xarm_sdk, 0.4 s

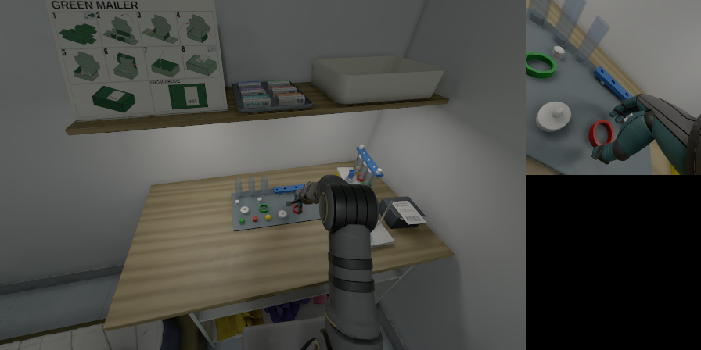R 598 -66 36, 0 0 -100, 100 -9 0, 54, tips 12 6 105, 18 72 105, 3 72 105. Base. Camera 24 150 709, 76 -8 -64, -10 -99 0
arm.set_servo_cartesian([597.6, -66.0, 36.5, -180.0, -0.1, 84.7])
arm.set_gripper_position(566)
arm.move_thumb(12.4, 6.1, 104.6)
arm.move_index(17.8, 72.4, 105.5)
arm.move_middle(3.0, 72.3, 105.4)
base.move(0.0, 0.0, 0.0)

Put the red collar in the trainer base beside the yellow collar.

arm.set_servo_cartesian([597.2, -66.0, 23.0, -180.0, 0.0, 84.7])
arm.set_gripper_position(406)
arm.move_thumb(12.5, 12.9, 104.6)
arm.move_index(17.8, 63.8, 105.5)
arm.move_middle(3.0, 63.7, 105.4)
base.move(0.1, 0.1, 0.0)
